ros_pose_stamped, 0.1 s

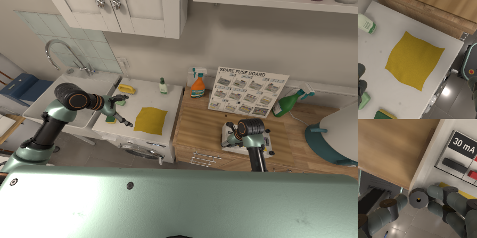R 329 -274 98, 0 0 -100, 31 -95 0, 25, tips 0 -21 145, 12 21 146, -12 21 146. L 438 270 257, 35 -32 -88, -92 -32 -25, 126, tips 0 75 145, 12 -74 147, -12 -74 147. Base. Camera 118 3 760, 49 1 -87, 3 -100 0
right_pose: {position: {x: 0.3285, y: -0.2738, z: 0.0976}, orientation: {x: -0.988, y: -0.157, z: -0.001, w: 0.002}}
right_gripper: {position: 0.0249}
right_thumb: {thumb_x: 0.0000, thumb_y: -0.0215, thumb_z: 0.1453}
right_index: {index_x: 0.0115, index_y: 0.0205, index_z: 0.1462}
right_middle: {middle_x: -0.0115, middle_y: 0.0206, middle_z: 0.1461}
left_pose: {position: {x: 0.4383, y: 0.2703, z: 0.2572}, orientation: {x: 0.774, y: -0.584, z: 0.244, w: 0.025}}
left_gripper: {position: 0.1261}
left_thumb: {thumb_x: 0.0000, thumb_y: 0.0751, thumb_z: 0.1455}
left_index: {index_x: 0.0115, index_y: -0.0741, index_z: 0.1465}
left_middle: {middle_x: -0.0115, middle_y: -0.0741, middle_z: 0.1465}
base: {forward: 0.0000, left: 0.0000, turn_left: 0.000}

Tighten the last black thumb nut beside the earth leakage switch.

right_pose: {position: {x: 0.3276, y: -0.2752, z: 0.0976}, orientation: {x: -0.914, y: -0.405, z: -0.001, w: 0.002}}
right_gripper: {position: 0.0267}
right_thumb: {thumb_x: 0.0000, thumb_y: -0.0224, thumb_z: 0.1452}
right_index: {index_x: 0.0115, index_y: 0.0214, index_z: 0.1461}
right_middle: {middle_x: -0.0115, middle_y: 0.0209, middle_z: 0.1460}
left_pose: {position: {x: 0.4385, y: 0.2700, z: 0.2572}, orientation: {x: 0.774, y: -0.584, z: 0.244, w: 0.025}}
base: {forward: -0.0001, left: 0.0000, turn_left: 0.000}
